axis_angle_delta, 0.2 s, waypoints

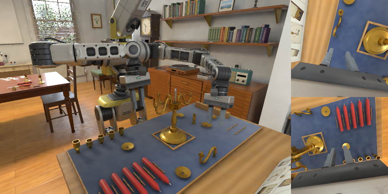R 419 -134 1058, 18 1 -98, 5 -100 0, 25. L 580 155 958, 14 -21 -97, -99 -10 -12, 38. Base. Camera 941 -453 1316, -78 52 -35, 56 83 -1

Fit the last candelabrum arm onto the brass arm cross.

right position: 3.2 -8.8 -3.6; rotation: -0.79 0.12 -0.61 0.3
left position: 3.8 -6.1 -3.3; rotation: -0.43 -0.30 -0.85 8.1
base: 0.0 0.0 -0.1
